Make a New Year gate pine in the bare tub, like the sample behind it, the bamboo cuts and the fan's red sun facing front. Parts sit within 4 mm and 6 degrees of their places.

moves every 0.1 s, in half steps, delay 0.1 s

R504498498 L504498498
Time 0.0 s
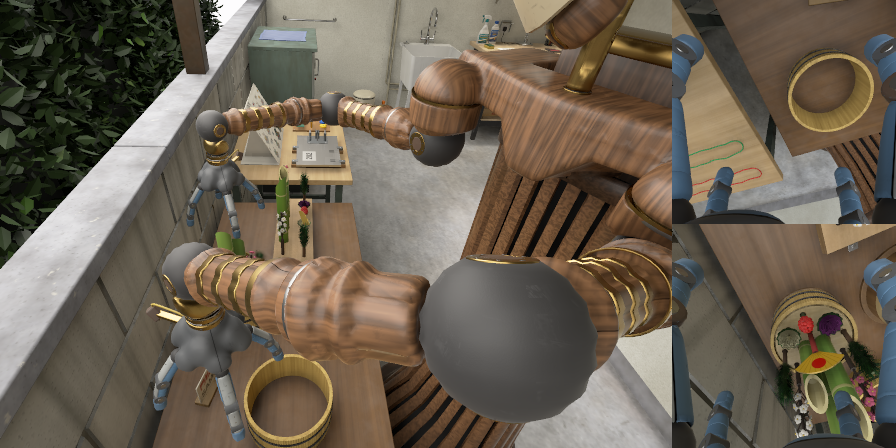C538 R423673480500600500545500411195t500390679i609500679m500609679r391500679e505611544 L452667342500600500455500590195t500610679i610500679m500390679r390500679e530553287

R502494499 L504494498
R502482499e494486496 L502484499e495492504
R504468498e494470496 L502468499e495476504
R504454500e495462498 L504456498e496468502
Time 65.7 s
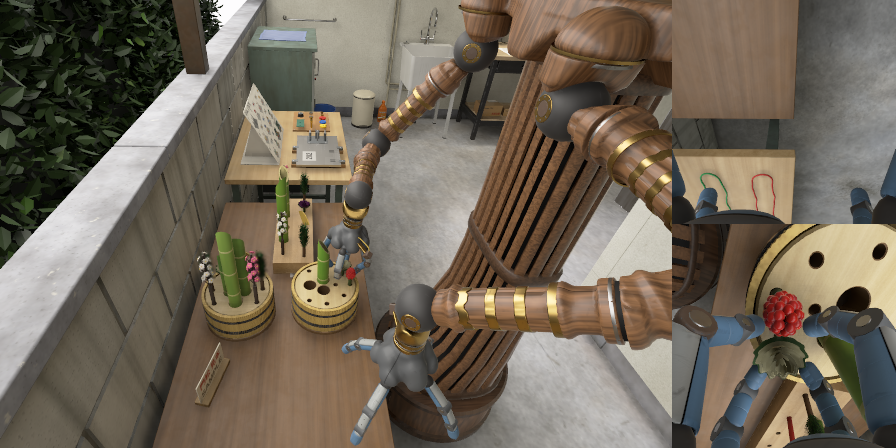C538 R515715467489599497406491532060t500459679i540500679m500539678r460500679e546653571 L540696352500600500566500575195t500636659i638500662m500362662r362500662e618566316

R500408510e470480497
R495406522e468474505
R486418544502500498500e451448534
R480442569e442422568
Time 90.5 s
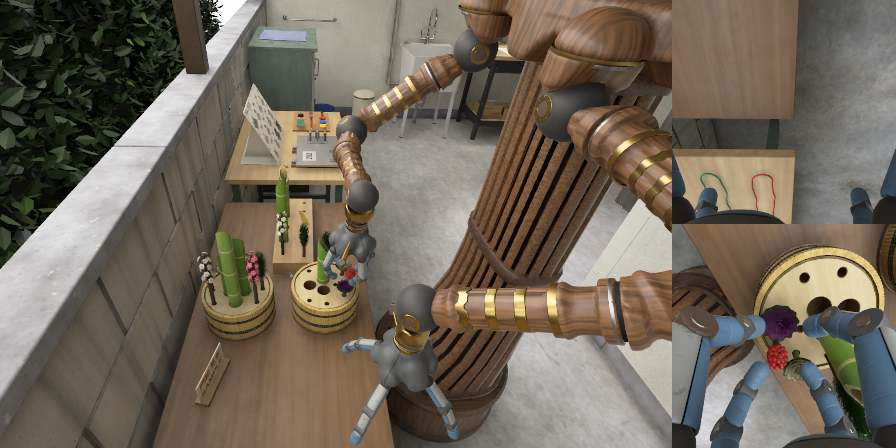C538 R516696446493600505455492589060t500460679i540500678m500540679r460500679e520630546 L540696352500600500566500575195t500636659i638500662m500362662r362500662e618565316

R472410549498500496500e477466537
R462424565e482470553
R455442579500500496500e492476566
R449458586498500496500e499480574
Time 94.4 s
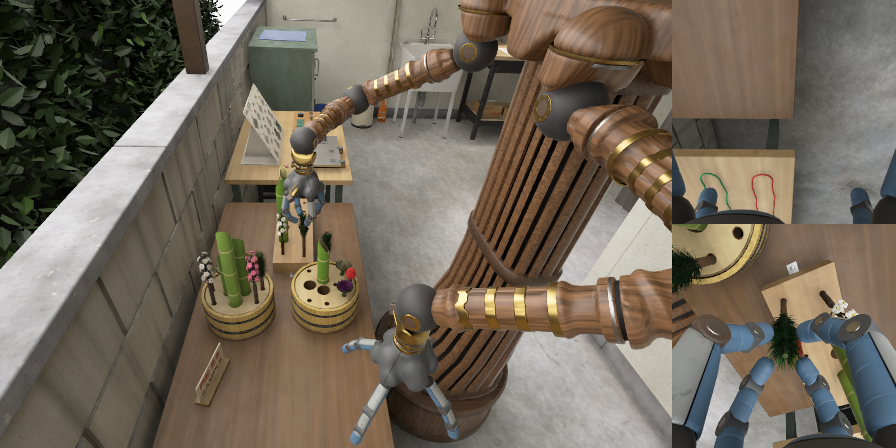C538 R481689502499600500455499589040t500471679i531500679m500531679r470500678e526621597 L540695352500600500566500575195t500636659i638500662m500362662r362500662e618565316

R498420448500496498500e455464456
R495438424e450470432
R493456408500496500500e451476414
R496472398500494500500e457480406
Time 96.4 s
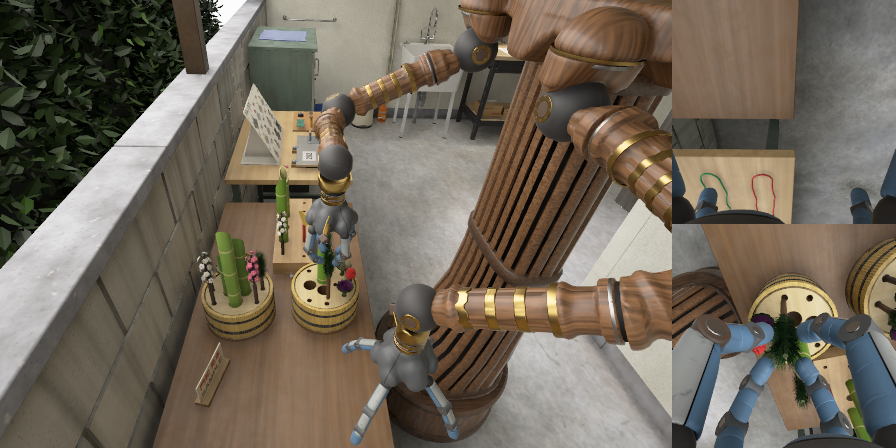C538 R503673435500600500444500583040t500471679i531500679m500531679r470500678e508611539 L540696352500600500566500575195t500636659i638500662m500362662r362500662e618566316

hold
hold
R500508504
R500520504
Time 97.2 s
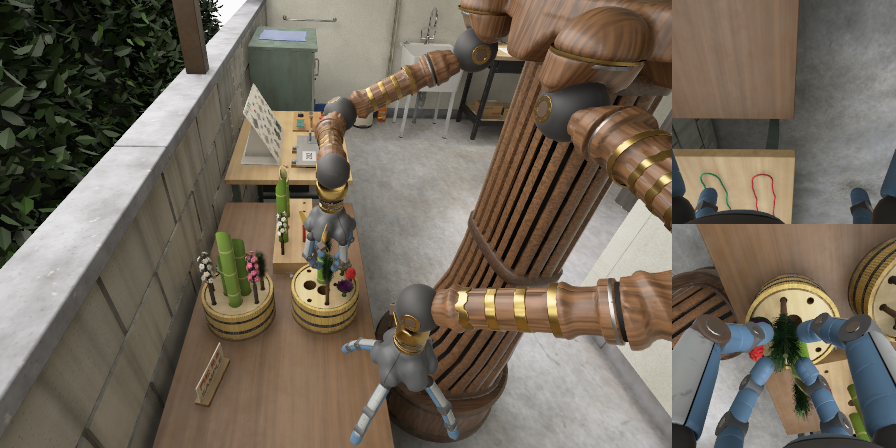C538 R502679435500600500444500583040t500471679i531500679m500531679r470500678e510614540 L540696352500600500566500575195t500636659i638500662m500362662r362500662e618565316

R508534498e506510496
R508536500498500502500e508514496
R508530502498500502500
R504520502
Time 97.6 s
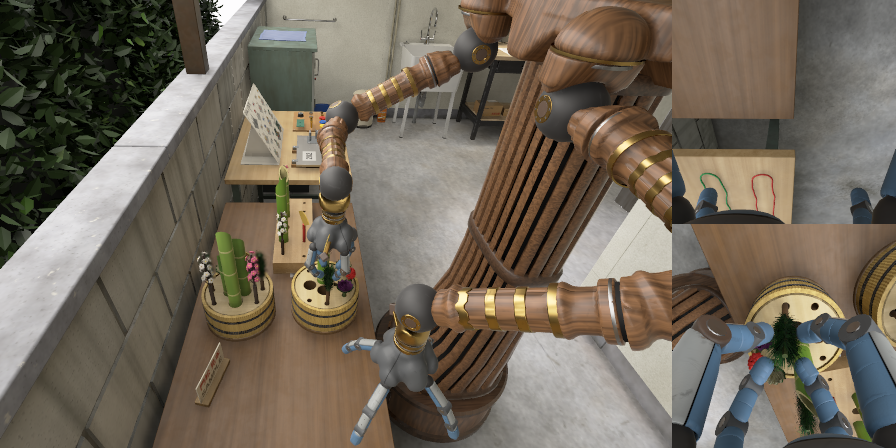C538 R504687435499600500444500583040t500471680i531501678m500531679r470500679e511617539 L540696352500600500566500575195t500636659i638500662m500362662r362500662e618565316

R504510502
R504502502
hold
hold
Rt500503498i497500498m500495498r503500498
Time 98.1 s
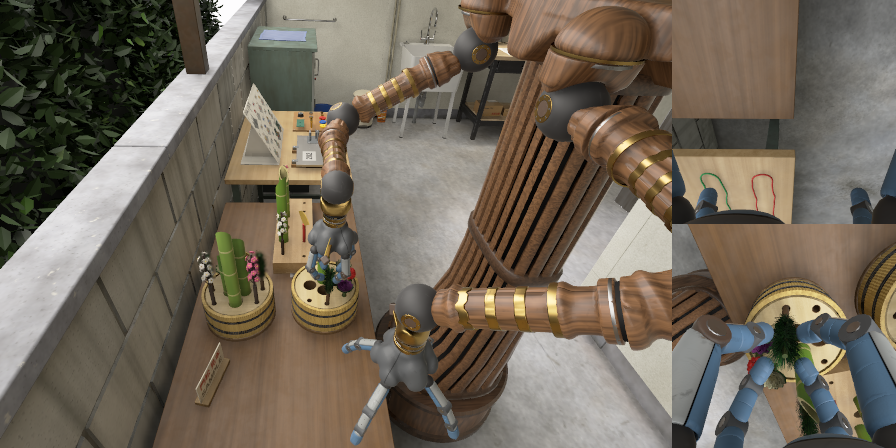C538 R504689435499600500444500583041t500471679i531501678m500531679r470500679e512618540 L540696352500600500566500575195t500636659i638500662m500362662r362500662e618565316

Rt500499500i499500500m500499500r501500500
Ri501500500m500501500r499500500
Rt500498500i502500500m500502500r498500500
Rt500498500i502500500m500503500r497500500
Rt500497500i503500500m500503500r497500500
Rt500495500i505500500m500504500r496500500
Ri503500500m500502499
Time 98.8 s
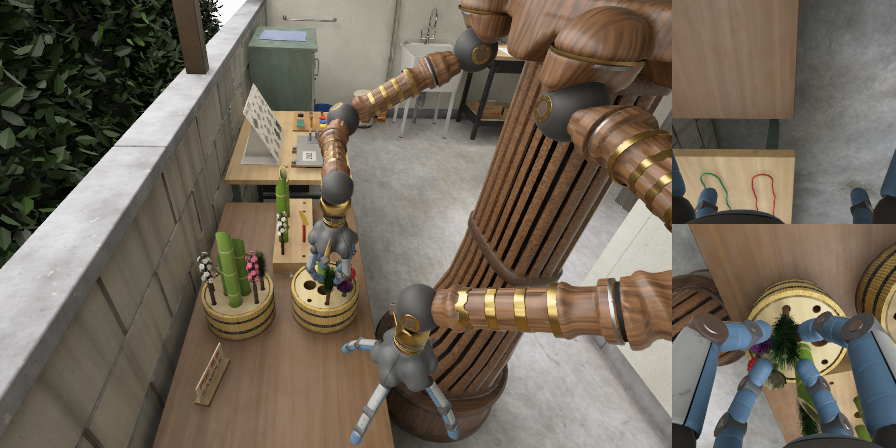C538 R504689435499600499444500583047t500468680i533501678m500534680r467500679e512619540 L540696352500600500566500575195t500636659i638500662m500362662r362500662e618565316

Rt500497499i501500500
Rt500499499
R502490502
R502474502
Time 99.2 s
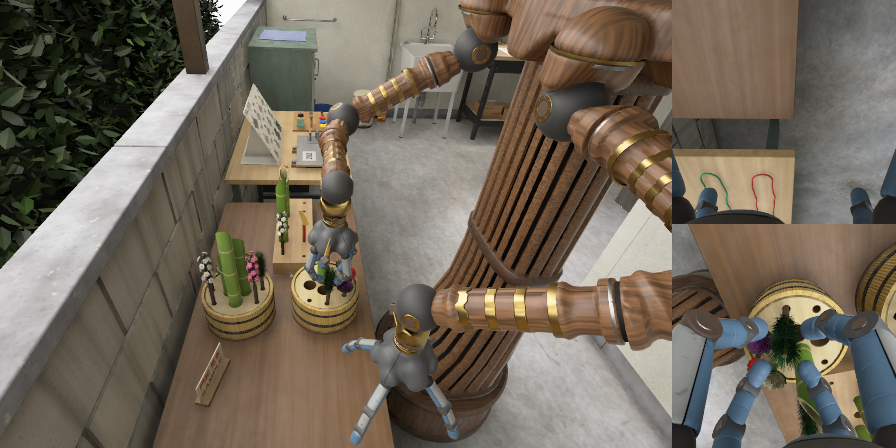C538 R504689435499600499444500583053t500464679i536501678m500536679r464500679e512619540 L540696352500600500566500575195t500636659i638500662m500362662r362500662e618565316

R500452504
R500434506e484470497
R491432518500498500500e482466507
R479442537502496498500e483470525
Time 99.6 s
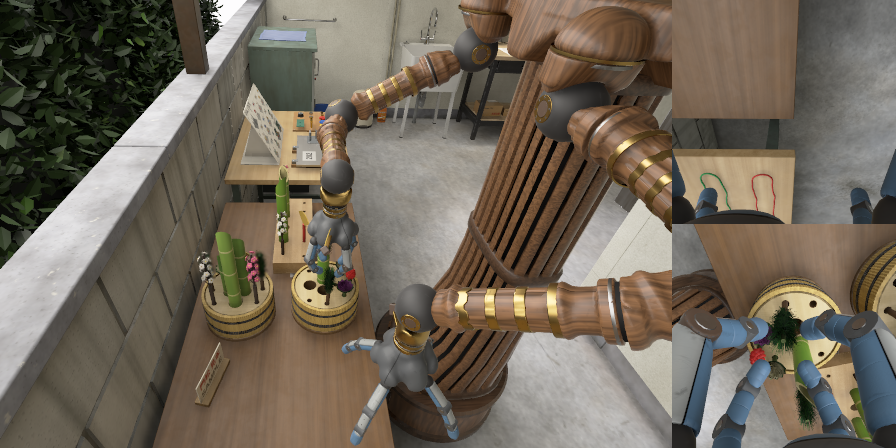C538 R504680435498600499444500583053t500464679i536501678m500536679r464500679e510615540 L540696352500600500566500575195t500636659i638500662m500362662r362500662e618565316

R464456561502496496500e486478544
R455470579502494496500e490482558
R449480588504492496500e494482564
R447488590504490494500e498486560
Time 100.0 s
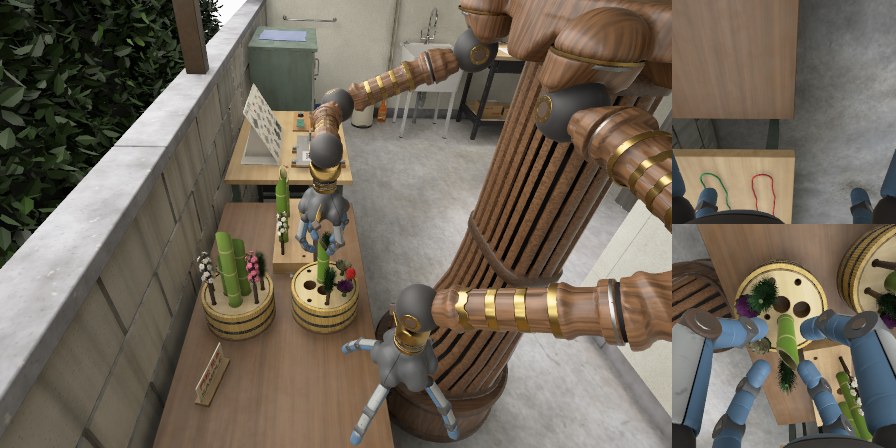C538 R496670447500600500441500580053t500464679i536501678m500536679r464500679e507610551 L540696352500600500566500575195t500636659i638500662m500362662r362500662e618566316

R447492588504490494500e500486558
R447496588504490496500e500484554
R447498588506490496500e502484552
R447500588506490494500e502484548
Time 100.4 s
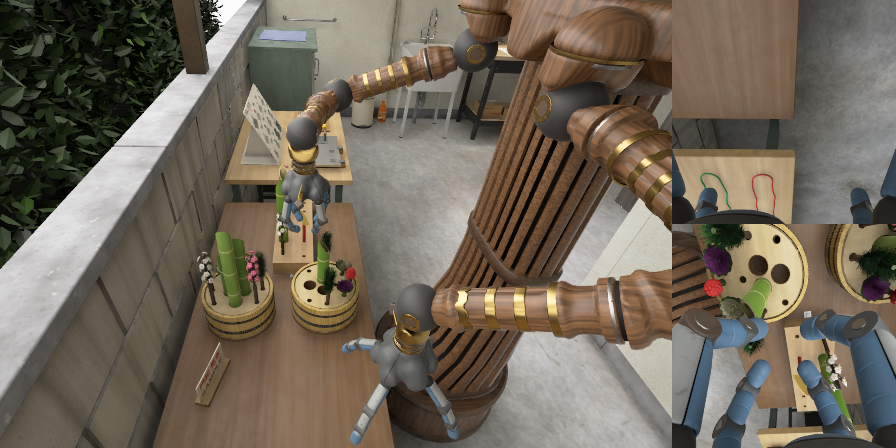C538 R486668464503600503435500576053t500464679i536501678m500536679r464500679e508607566 L540695352500600500566500575195t500636659i638500662m500362662r362500662e618565316

R447502588504490496500e504484546
R447506590504490496500e506486544
R447514590504492496500e507488540
R449524586504492496500 L502498502
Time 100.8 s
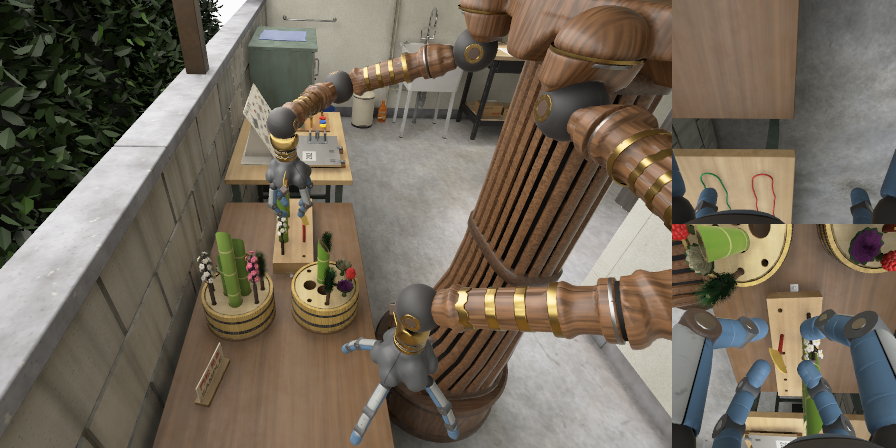C538 R472669486507600507429500570053t500464679i536501678m500536679r464500679e509604578 L540695352500600500566500575195t500636659i638500662m500362662r362500662e618565316

R455534575504492498500
R466548559504494500500
R479560539504496500500e506514500
R493568516e506520490
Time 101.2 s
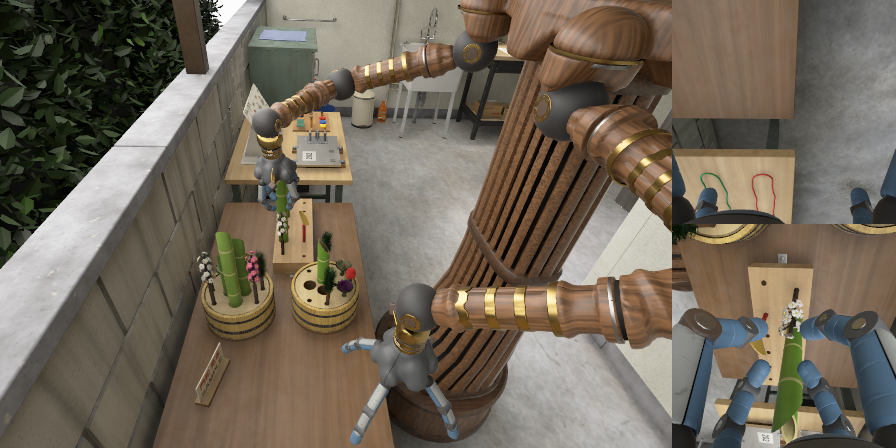C538 R462677503509599510425500566053t500464679i536501678m500536679r464500679e512604585 L540695352500600500566500575195t500636659i638500662m500362662r362500662e618565316

R500562504e506526486
R504552500e506524486
R504534500e504516490
R502514502
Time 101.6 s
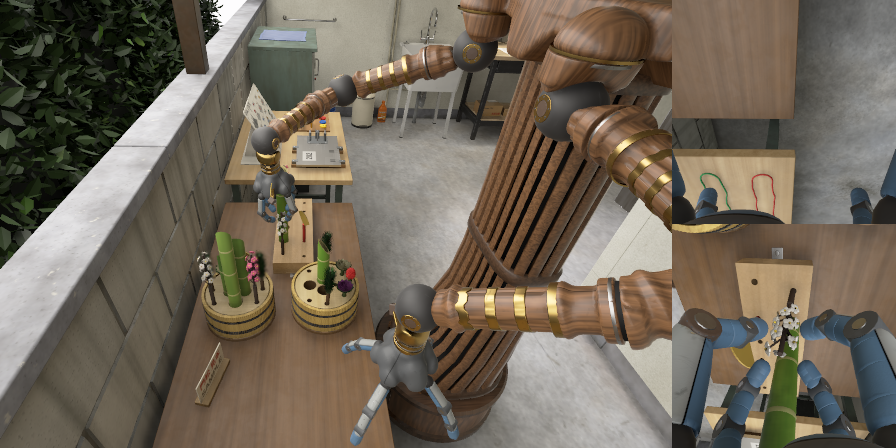C538 R460690505510599511424500565053t500464679i536501678m500536679r464500679e513609583 L540696352500600500566500575195t500636659i638500662m500362662r362500662e619565316

hold
hold
hold
Rt500505500i496499500m500495500r505500500
hold
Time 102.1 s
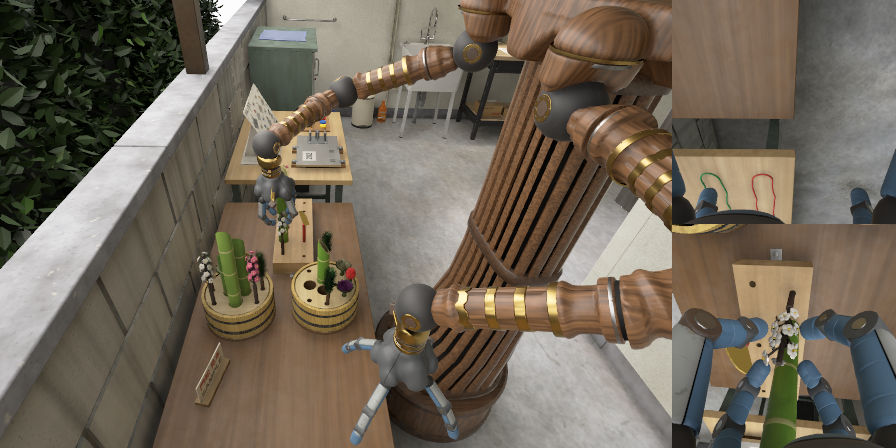C538 R461693505509599511424500565053t500464679i536501678m500536679r464500679e513610583 L540695352500600500566500575195t500636659i638500662m500362662r362500662e618565316

Rr505500500
Rt500505500i496500500m500495500r506500500
Ri496500500m500495500r505500500
Rt500505500i496500500m500495500r506500500
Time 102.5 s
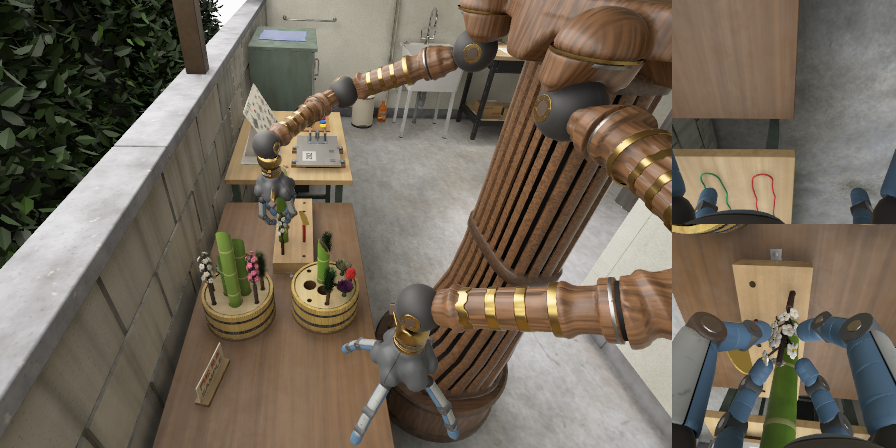C538 R461693505509599511424500565042t500469679i532500678m500531679r470500679e513610583 L540695352500600500566500575195t500636659i638500662m500362662r362500662e618565316

Rt500505500i496500500m500495500r506500500
Rt500505500i496500500m500495500r506500500
Rt500505500i496500500m500495500r506500499
Rt500502499i498500499m500496498r504500498
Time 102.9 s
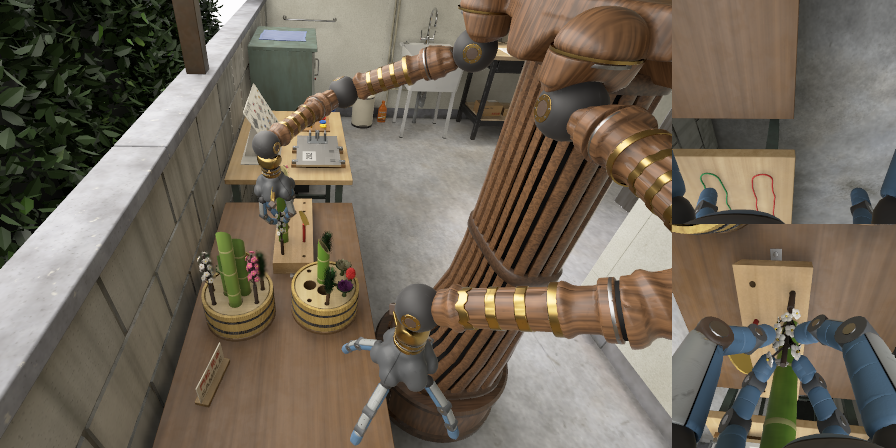C538 R461693505509599511424500565033t500474679i528500679m500527679r475500680e513610583 L540695352500600500566500575195t500636659i638500662m500362662r362500662e618565316

Rt500503497i495500497m500494496r507500496
Rt500503497
Rr506500497
Rm500495498
R502488502
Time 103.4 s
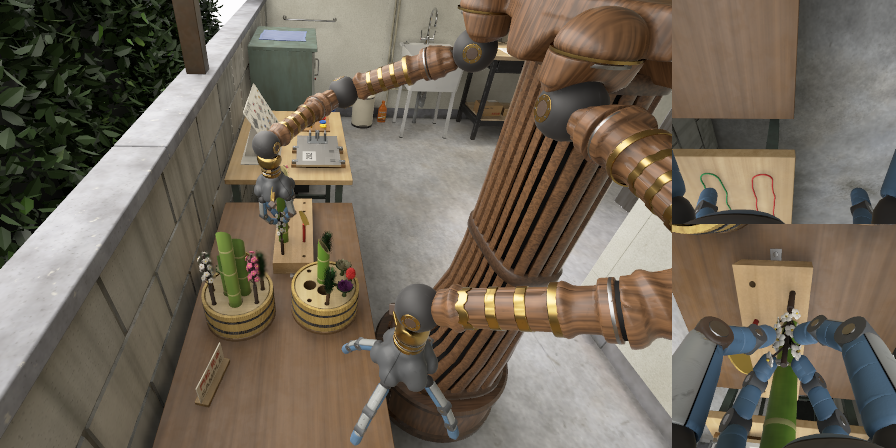C538 R461693505509599511424500565031t500475678i527500678m500525679r476500679e513610583 L540695352500600500566500575195t500636659i638500662m500362662r362500662e618565316

R502468502
R502442502
R502416502500502500500e486462506
R508402496500506500500e482456503
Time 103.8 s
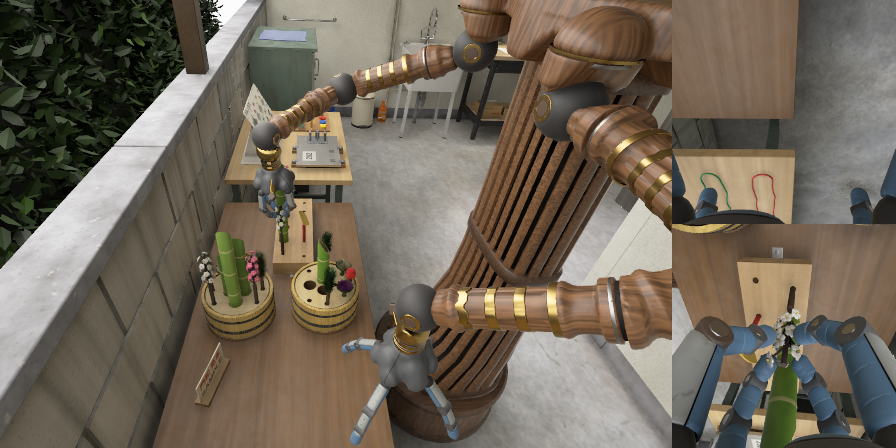C538 R461684505509599511424500565031t500475678i527500678m500526679r476500679e513608584 L540695352500600500566500575195t500636659i638500662m500362662r362500662e618565316

R517400485500512498500e482460495
R529414465500520498500e477454483
R544432443500524500500e473450473
R559456428500524498500e479476461
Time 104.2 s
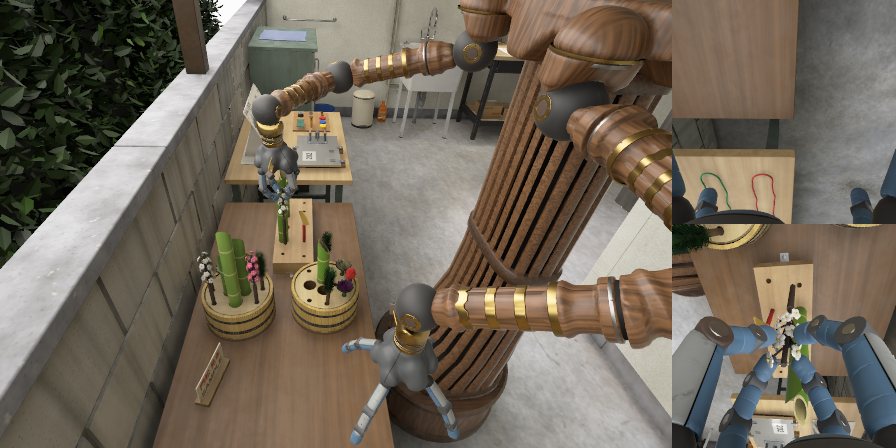C538 R465664499510599510432499574031t500475678i527500678m500526679r476500679e509598585 L540695352500600500566500575195t500636659i638500662m500362662r362500662e618565316

R565478420500526498500e484496449
R567494416500526498500e482484449
R565502418498522500500e482486445
R556506430498518500500e490504450
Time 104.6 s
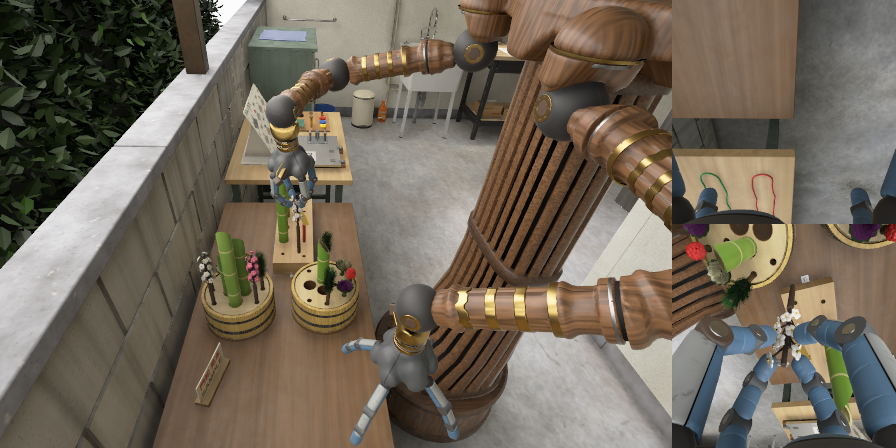C538 R479660480512599508448499585031t500475678i527500678m500526679r476500679e505593575 L540695352500600500566500575195t500636659i638500662m500362662r362500662e618565316

R546512448498512498500e496516456
R527510469498508500500
R512506490
hold
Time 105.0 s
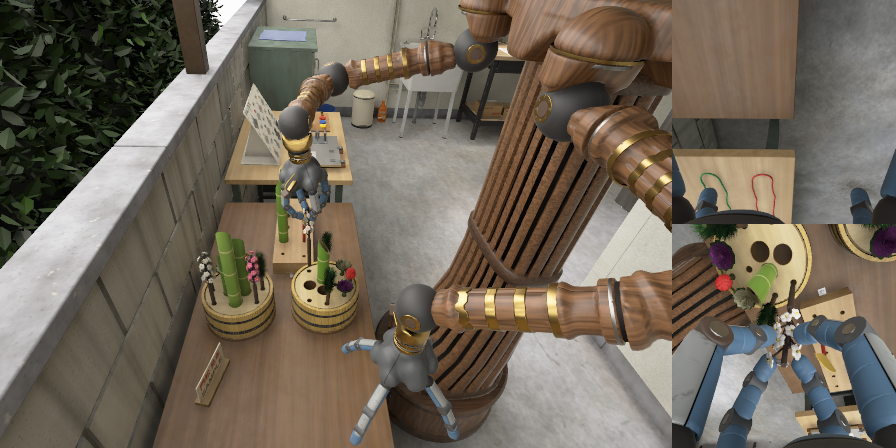C538 R487662470512599506455499590031t500475678i527500678m500526679r476500679e503595567 L540696352500600500566500575195t500636659i638500662m500362662r362500662e618565316

hold
hold
R500508502
R500518502
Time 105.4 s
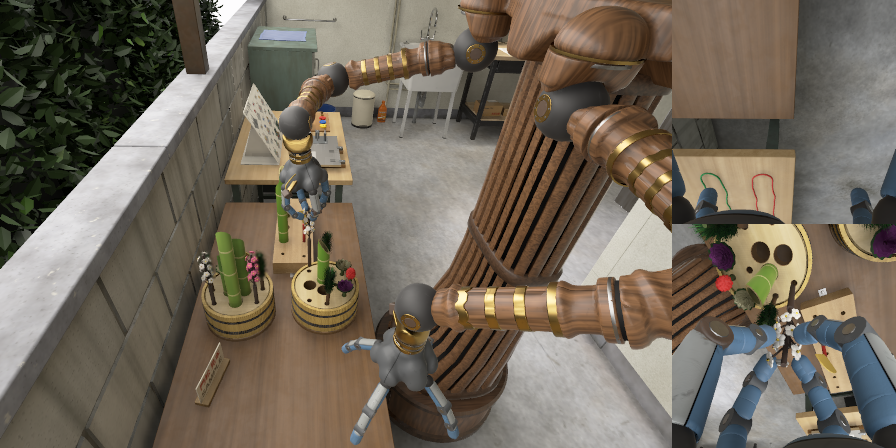C538 R487662470512599506455500589031t500475678i527500678m500526679r476500679e504595567 L540695352500600500566500575195t500636659i638500662m500362662r362500662e618565316

R500526502
R502528504
R502530506
R500532508
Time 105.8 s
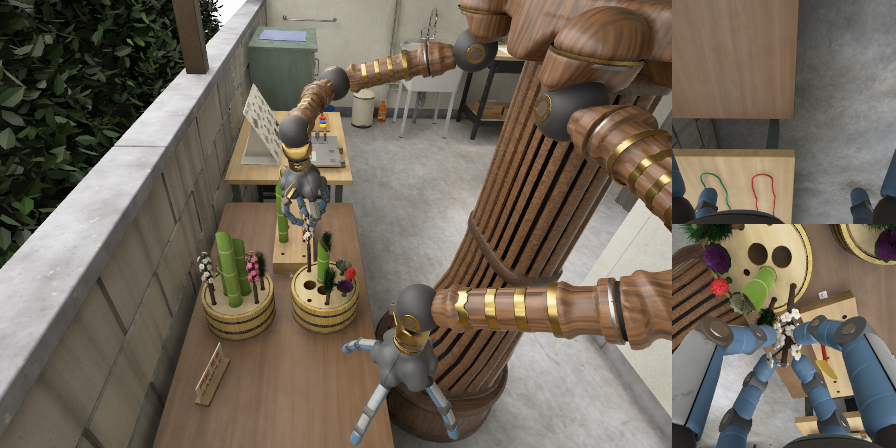C538 R487669470512599506455500589031t500475678i527500678m500526679r476500679e504598567 L540695352500600500566500575195t500636659i638500662m500362662r362500662e618565316

R500534508e504512498
R500536508e504512498
R500530506e504512498
R502522504
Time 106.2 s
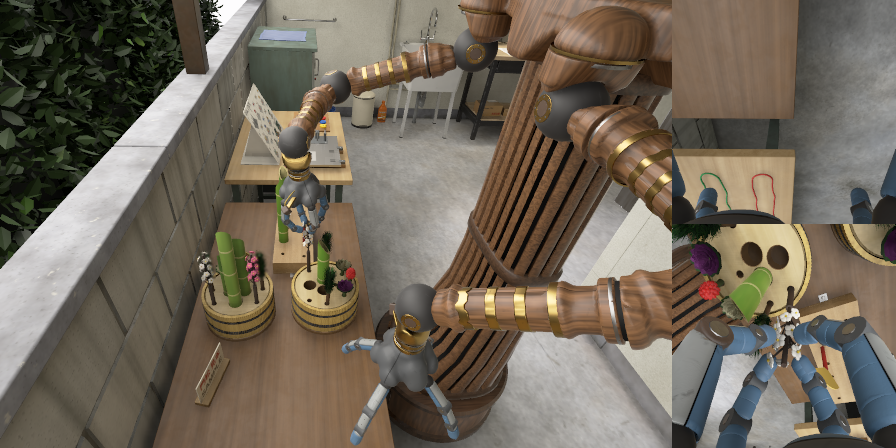C538 R486676471512599506455500589031t500475678i527500678m500526679r476500679e506601568 L540695352500600500566500575195t500636659i638500662m500362662r362500662e618565316

R502510502
R504502502500500502500
hold
Rt500502499i495501498m499494497r505499497
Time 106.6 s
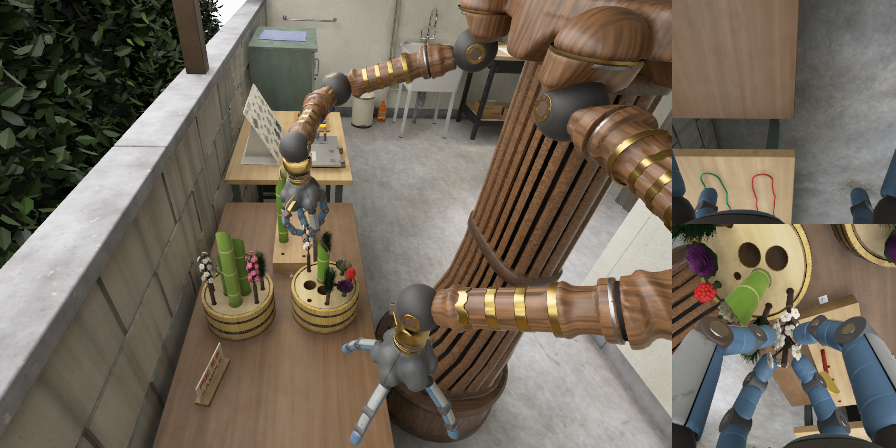C538 R486679471512599506455500589031t500475678i527500678m500526679r476500679e506603568 L540695352500600500566500575195t500636659i638500662m500362662r362500662e618565316

Ri496501498m499496498r504499498
Rt500501500i499500500m500499500r501500500
Rt500499500i501500500m500501500r500501500
Ri502500500m501502500r499500500
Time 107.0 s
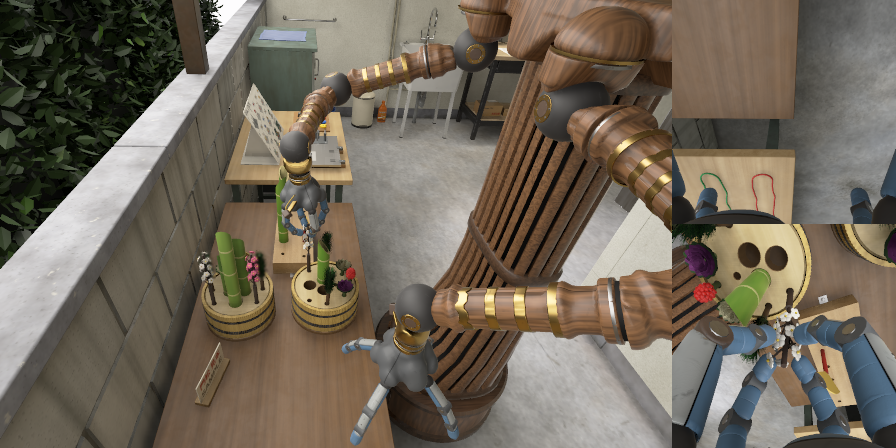C538 R486679471512599506455500589032t500475678i527500678m500526679r476500679e506603568 L540695352500600500566500575195t500636659i638500662m500362662r362500662e618565316

Rt500498500i502500500m500502500r498500500
Rt500497500i503500500m500503500r497500500
Rt500496500i503500500m500503500r497500500
Rm500503500r495500500
Ri501500500
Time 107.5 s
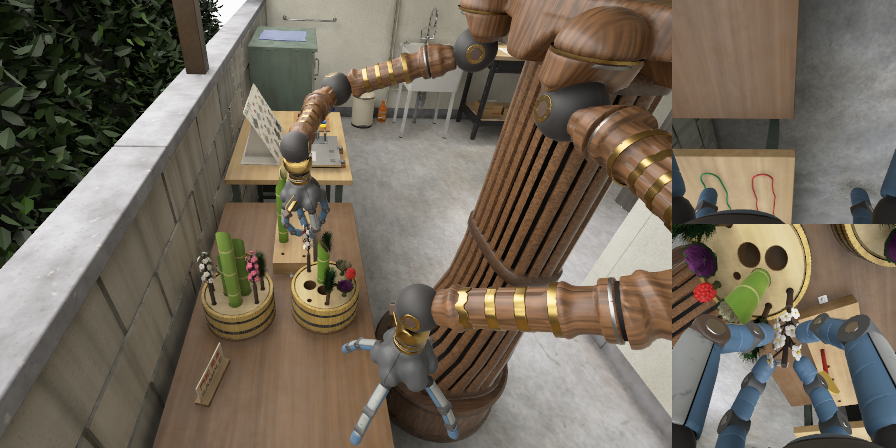C538 R486679471511599506455500589037t500472678i530500678m500529679r473500679e506603568 L540695352500600500566500575195t500636659i638500662m500362662r362500662e618565316

hold
R502496502
R502482502t500499501
R502464502
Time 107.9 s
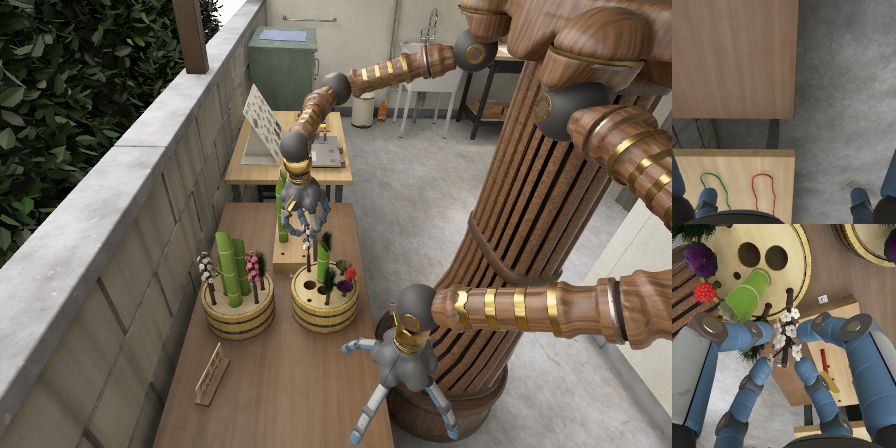C538 R486679471511599506455500589042t500470678i531500678m500531679r469500679e506603568 L540695352500600500566500575195t500636659i638500662m500362662r362500662e618565316

R502444504500498500500t500499500
R502434510500494500500e488462506
R499442532500486504500
R496458558500478508500
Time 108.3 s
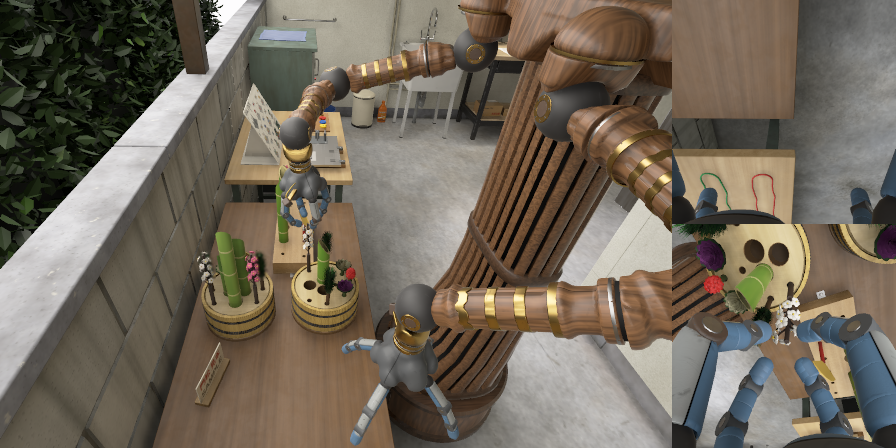C538 R486668472511599506453500588043t500469679i531500678m500531679r469500679e505597569 L540696352500600500566500575195t500636659i638500662m500362662r362500662e618565316

R493472582500466510500
R493482598500456512500e519472587
R492490606499450516500e529470599
R494496606497448516500e540476607
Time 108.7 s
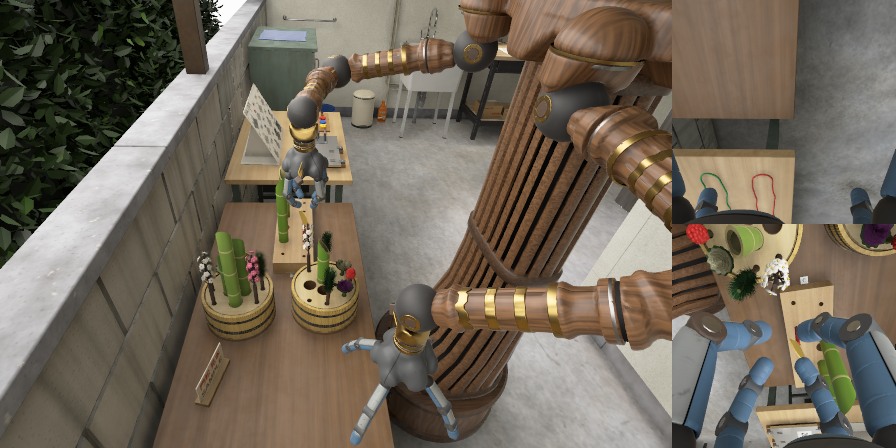C538 R484661485503600507436496577043t500469679i531500678m500531679r469500679e507591585 L540695352500600501566500575195t500636659i638500662m500362662r362500662e618565316

R492500604496450514500e552484612
R492502604494452514500e562484610
R493506598496460512500e565488598
R493508584496470508500e561496580
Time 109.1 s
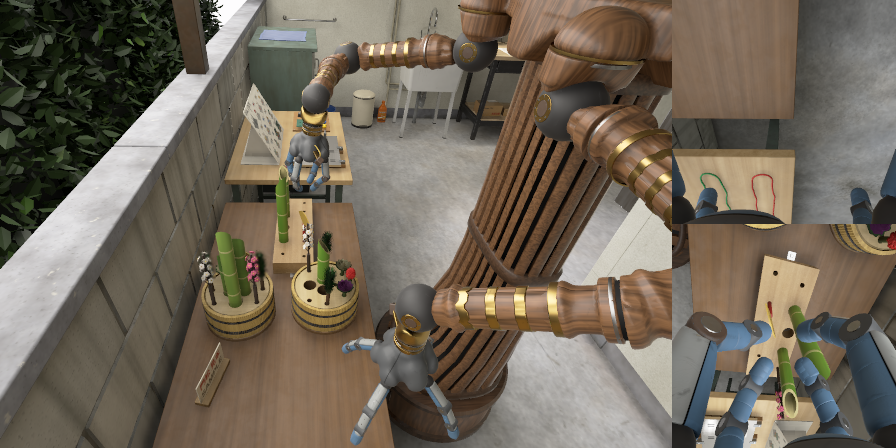C538 R482661508488599502413489547043t500469679i531500678m500531679r469500679e519587611 L540695352500600500566500575195t500636659i638500662m500362662r362500662e619565316

R496518554496482504500e542504549
R499526528498492502500
R500518510
hold
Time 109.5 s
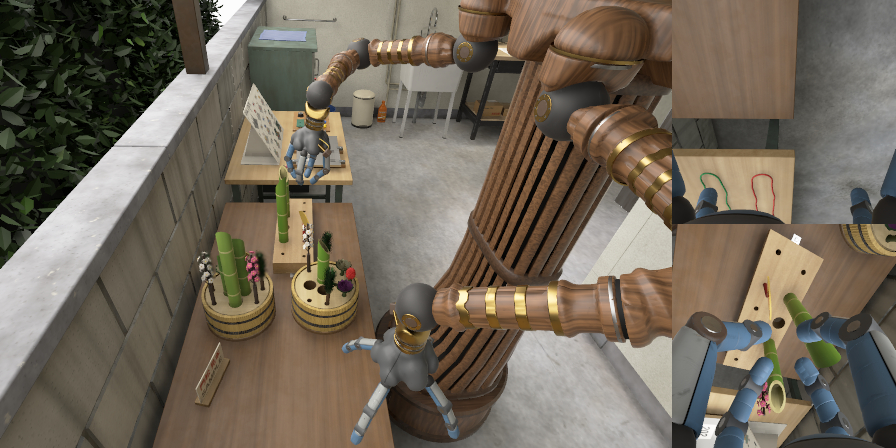C538 R480665523483598495405485529043t500469679i531500678m500531679r469500679e529587624 L540695352500600500566500575195t500636659i638500662m500362662r362500662e618566316

hold
hold
R502516502t500502500i498500500m500497499r504500499
R502536502t500504500i496500500m500494499r506500499
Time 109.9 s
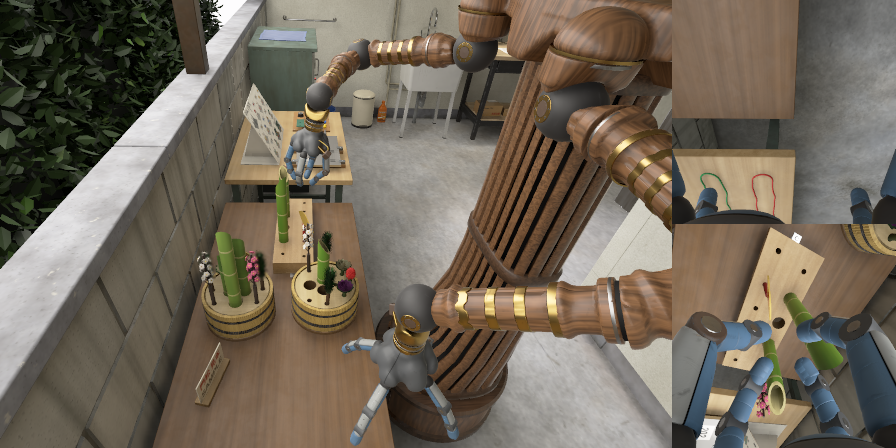C538 R480666524483598496405485529043t500469679i531500678m500531679r469500679e530588624 L540696352500600500566500575195t500636659i638500662m500362662r362500662e618566316

R502548502m500495500
R502552502t500504500i496500500m500496500r503500500e502524492
R504554502t500501499i498500499m500499499r502500499
R502552502t500503499i495500498m500495498r505500498
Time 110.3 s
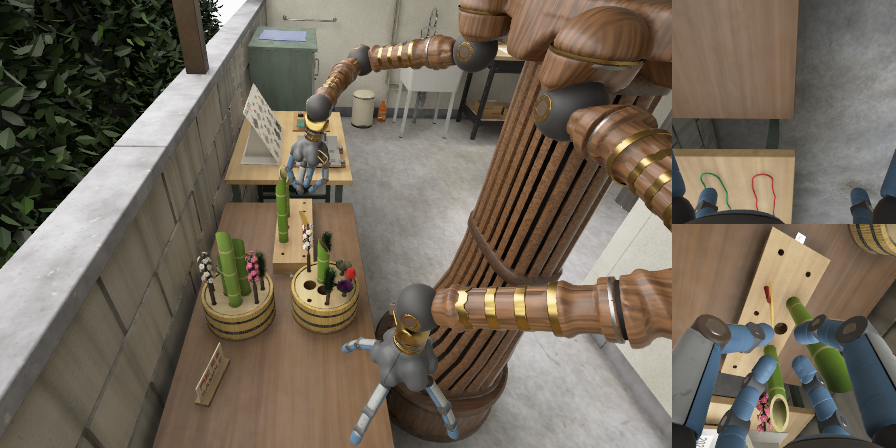C538 R480674524483598496405485529035t500472679i528500678m500527679r474500678e531593623 L540695352500600500566500575195t500636659i638500662m500362662r362500662e618566316

R502552502t500499500i501500500m500499500r500501500
R502552504t500503500i497500499m500496499r504500499
R502552502t500502499m500497499e502524490
R502552502i497500499
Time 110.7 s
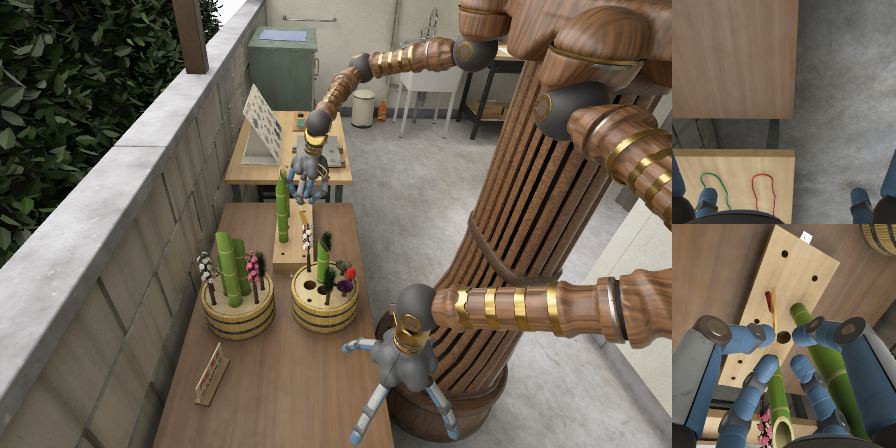C538 R480688524483598496405485529030t500474678i526500678m500524678r477500678e532600621 L540695352500600500566500575195t500636659i638500662m500362662r362500662e618565316

R502552502t500499501i501500502m500503502r497500502
R504550502t500499501i501500501m500501501r499500501
R502540502t500501500i499500499m500498499r501500499
R502532502t500500501i500500501m500502501r498500501e498512490
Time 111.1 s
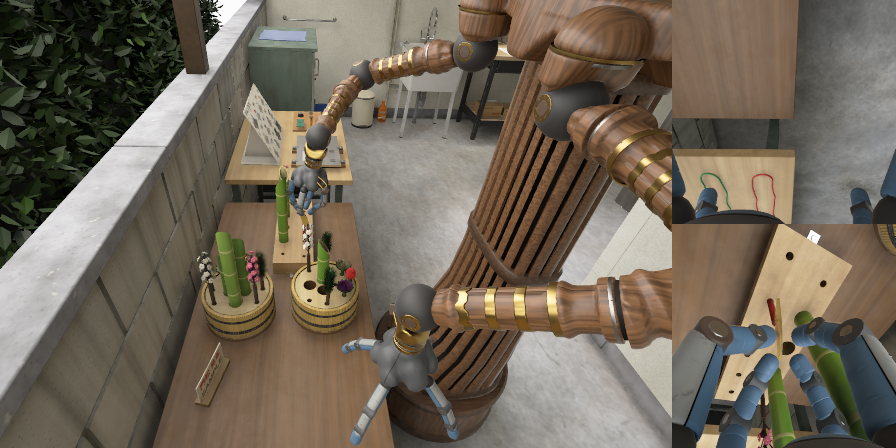C538 R480700524483598496405485529029t500475678i525500678m500523678r477500678e533606619 L540695352500600500566500575195t500636659i638500662m500362662r362500662e618565316

R502518502i501500501r497500501
Rt500499501
hold
Rm500501500
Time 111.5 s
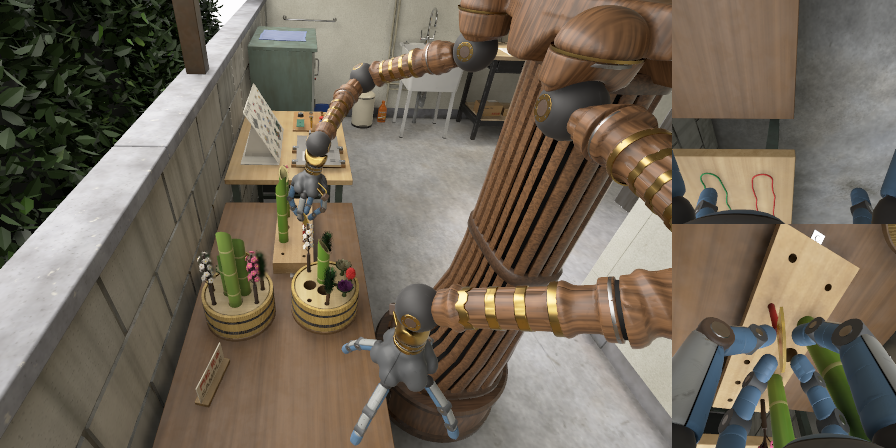C538 R480704524483598496405485529030t500475679i525500679m500525679r475500679e534607618 L540695352500600500566500575195t500636659i638500662m500362662r362500662e618565316

Rt500503500i497500500m500497500r503500500
R502500502t500505500i495500500m500495500r505500500
Rt500505500r505500500
Rt500505500i495500500m500494500r505500500
Rt500505500i495500500m500494500r506500500
